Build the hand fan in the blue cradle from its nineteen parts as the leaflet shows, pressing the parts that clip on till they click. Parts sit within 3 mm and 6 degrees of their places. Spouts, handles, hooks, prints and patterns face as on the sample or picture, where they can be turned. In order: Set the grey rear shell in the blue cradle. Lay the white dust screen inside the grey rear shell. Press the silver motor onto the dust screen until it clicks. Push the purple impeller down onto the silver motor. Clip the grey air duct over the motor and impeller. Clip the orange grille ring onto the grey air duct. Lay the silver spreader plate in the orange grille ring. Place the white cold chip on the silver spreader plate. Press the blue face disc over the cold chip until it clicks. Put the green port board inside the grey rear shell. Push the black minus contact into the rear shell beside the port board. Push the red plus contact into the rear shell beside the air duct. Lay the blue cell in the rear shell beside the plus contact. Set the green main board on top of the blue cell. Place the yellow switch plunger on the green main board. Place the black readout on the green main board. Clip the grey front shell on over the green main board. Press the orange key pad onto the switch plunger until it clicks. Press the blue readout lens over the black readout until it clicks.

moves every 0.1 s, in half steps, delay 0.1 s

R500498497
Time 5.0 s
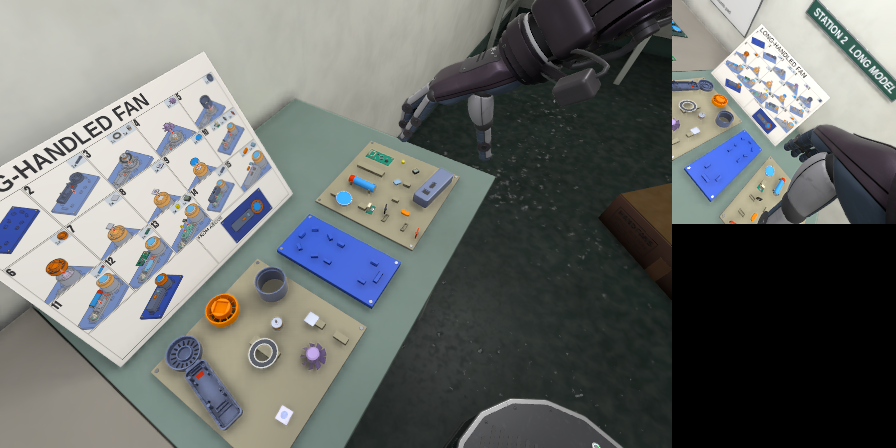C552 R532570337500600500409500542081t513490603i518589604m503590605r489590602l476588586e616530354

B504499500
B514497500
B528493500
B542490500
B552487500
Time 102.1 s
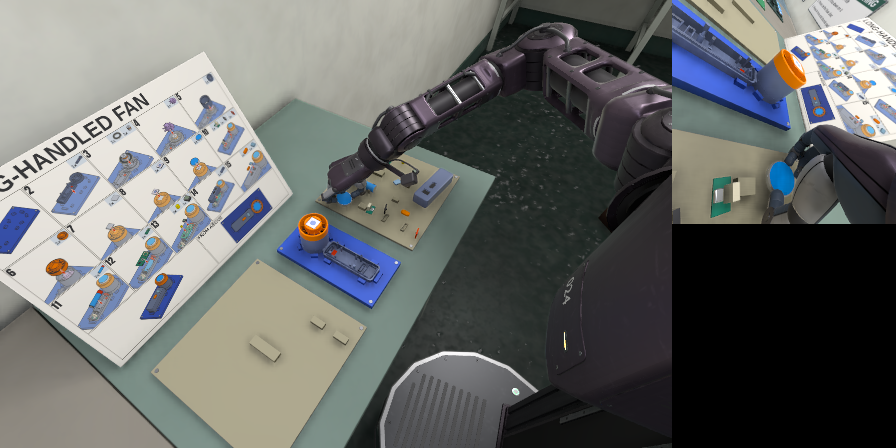C552 R501638375491598518405497469018t514517591i514559591m505537559r491534553l482533548e586576397

Rr500500498
Rm500500497r500500498l500500498
hold
Rm500500498r500500498l500500498
Rm500500498r500500498
R500492500
R499482496500498500500m500500498r500501498l500501499
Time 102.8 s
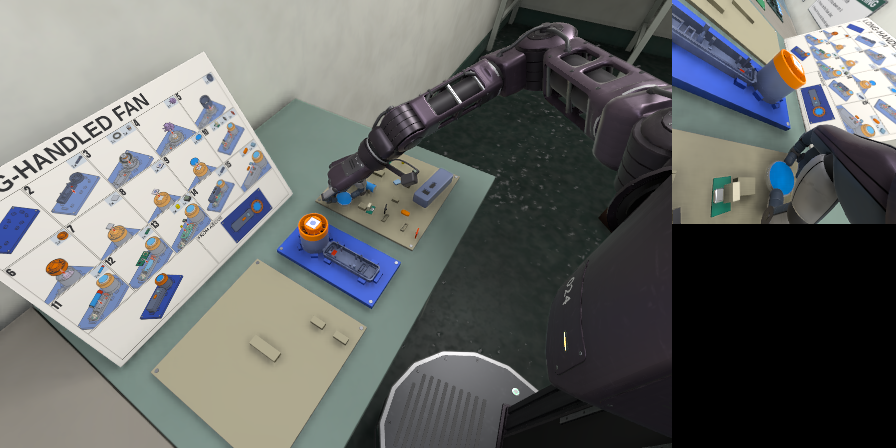C552 R501638375491598518405497469018t514518591i514559592m505537554r492533549l482533545e586575397

R492464486496490498500
R485450469492484496500
R474436447490482493500
R465430429490482493500i501492497m500501499r500501499l500501499
R458430416490482493500
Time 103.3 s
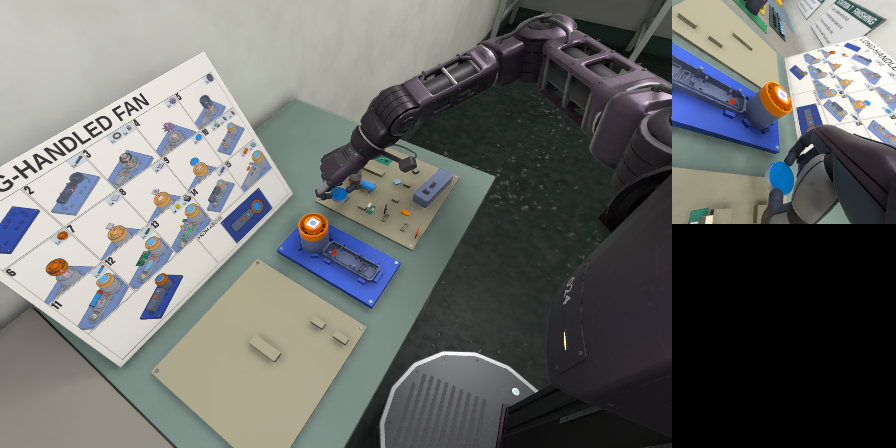C552 R496626366493599511409498458018t514518591i514559592m505537553r492534548l482534544e580571397

R457436415491482494500
R458446419490482493500
R465462429490480493500
R476488451491482492500
R487508472494486495500
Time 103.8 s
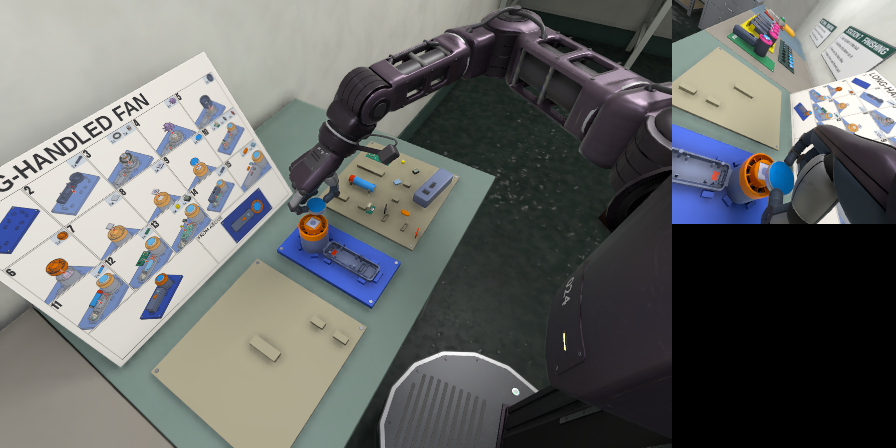C552 R487615348498600503417500444018t514518591i514559592m505538552r492535547l482535543e564568394

hold
R499506498497498500500
hold
R500500497
Re500494500
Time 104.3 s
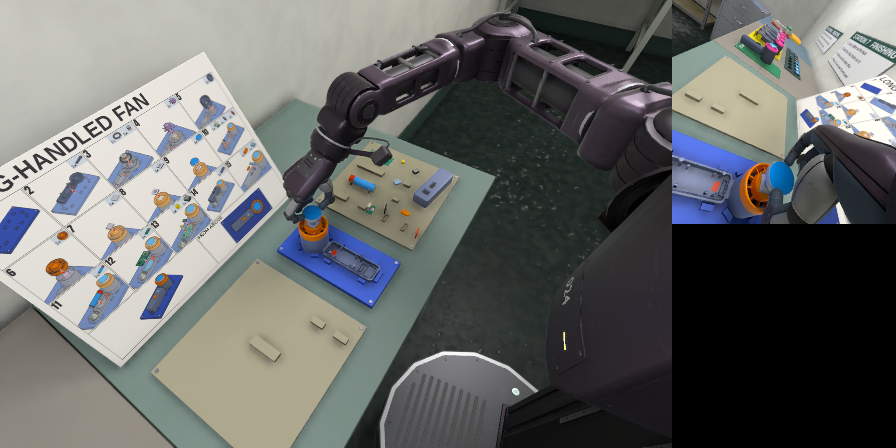C552 R487616347499600500419499442018t514518591i514559592m505538552r492535547l482535543e563570393

hold
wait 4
R502500499
hold
hold
hold
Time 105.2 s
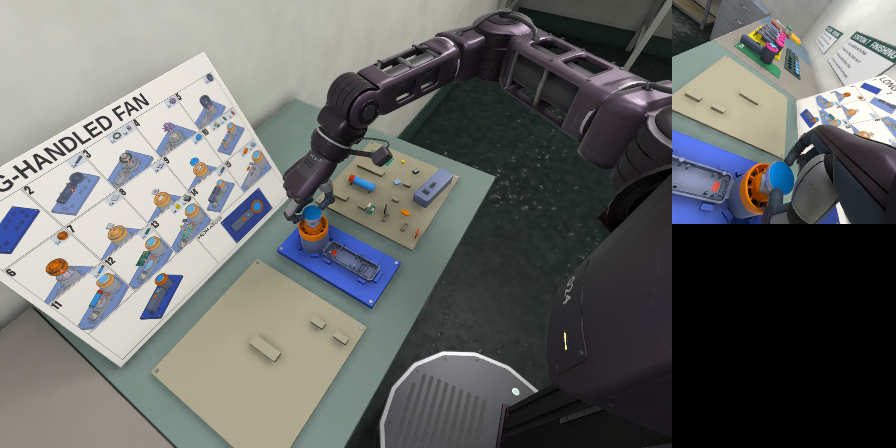C552 R487617347499600500419499442018t514518591i514559592m505538552r492535547l482535543e563569393

R500514497
R499528498498500501500
R499530498
R499522498
R500516497
R500512497
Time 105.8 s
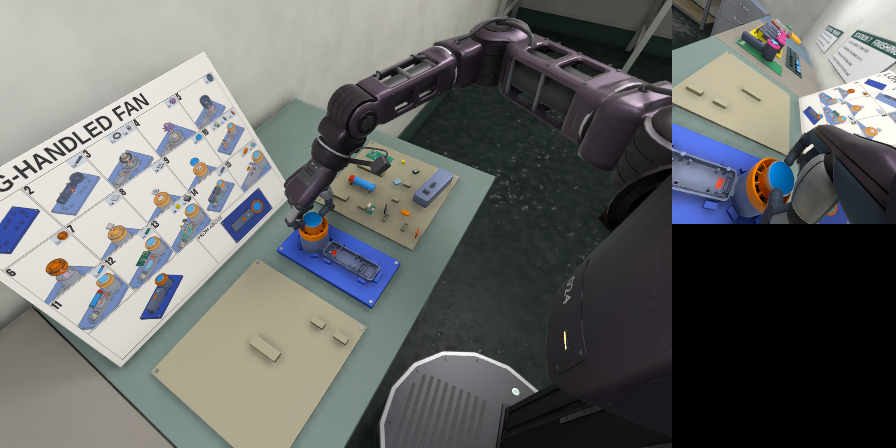C552 R486622347499600499419499442018t514518591i514559592m505538552r492535547l482535543e563572393

hold
hold
Rt500504498i501494498r500501500
Rt500501500i500498500
Rt500499500i500501500r500499500
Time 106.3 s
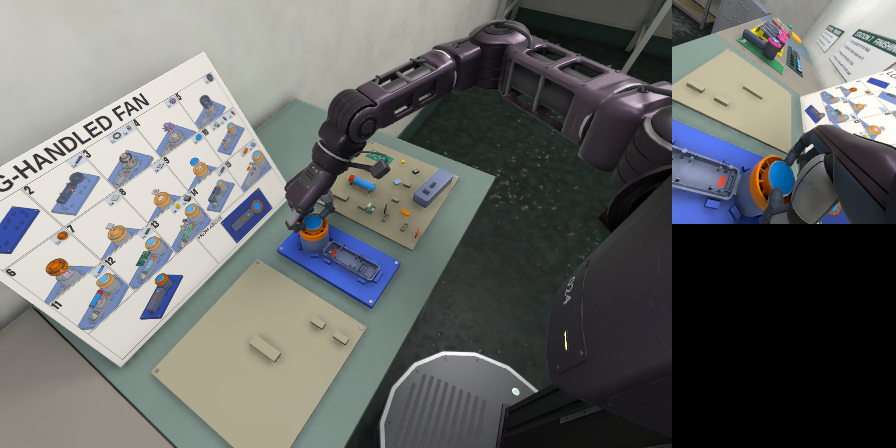C552 R486623347499600499419499442018t514518591i514559592m505538552r492536547l482535543e563572393

Rt500496500i500503500r500499500
Rt500495500i500505500
hold
Rt499499500i499503500m500499504r500500503l500499503
Rm500498506r500499503
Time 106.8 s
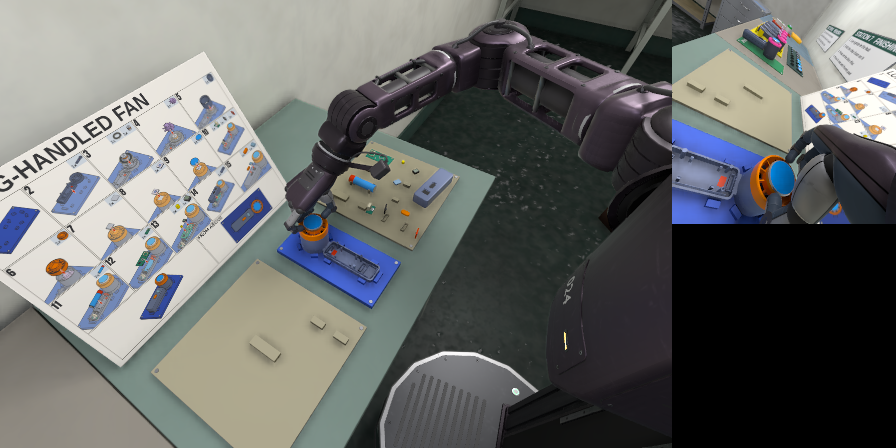C552 R486623347499600499419499442025t514513591i514565592m505538553r492535548l482535543e563572393

R500498497m500499507r500499506l501499505
R500490497m500500505
R500480497500500497500t501506500i501493500m500501504r500500505l501499504
R502476499t501508500i501496499m500500503
R502478499t500504499i501495498m500500501r499500500l500500501
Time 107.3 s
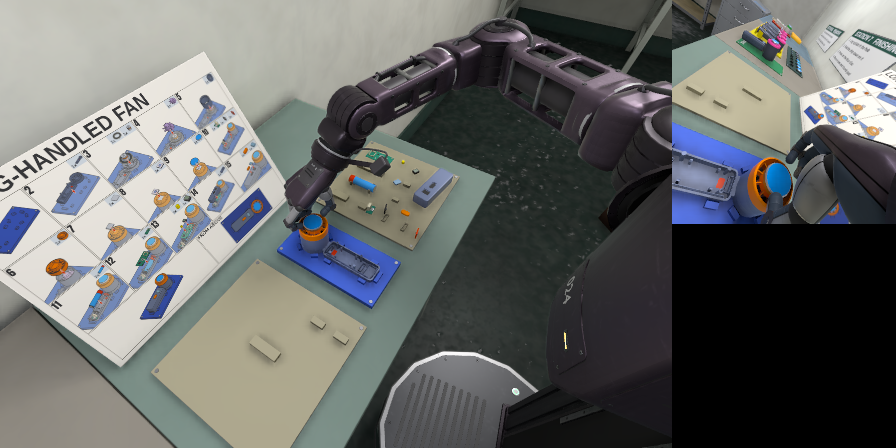C552 R487620347500600499419500442018t514518591i514561592m505537562r492534555l482533550e563571393

Rt500506500i500495500m500500501r499500500
R502494499t500506500
Rt500501500i500496501r500500501
Rt501500500i501495500
Rt500501500
